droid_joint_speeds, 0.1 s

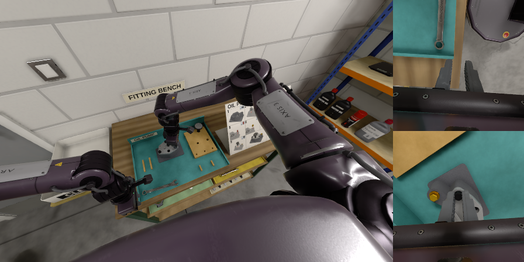R joints 94 6 -120 76 -62 11 -90, 511 -20 887, 0 0 -100, -95 32 0, 11. L joints 97 49 -124 134 -65 -17 -95, 293 180 897, 0 0 -100, -100 -9 0, 20. Torso joints 786. Base. Camera 129 -19 1489, 58 -18 -79, -29 -96 0

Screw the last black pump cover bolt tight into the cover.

[-0.26, 0.10, 0.41, -0.11, -0.33, -0.29, 1.82, 1.00, 0.00, 0.00, 0.00, 0.00, 0.00, 0.00, 0.00, 0.82, 0.000, 0.000, 0.000, 0.00]
